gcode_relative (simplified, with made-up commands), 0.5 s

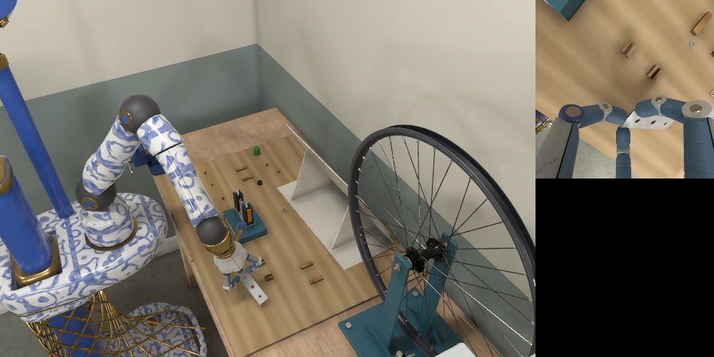R 363 -314 72, 28 10 -96, 19 -98 -5, 18, tips 0 -6 131, 20 11 132, -21 10 132. Base. Camera 127 -1099 1140, 29 69 -66, 90 -42 -4

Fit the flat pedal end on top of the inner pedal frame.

G91 G1 X1.6 Y-0.5 Z4.5 A1.7 B-1.4 C-1.9 S3.0
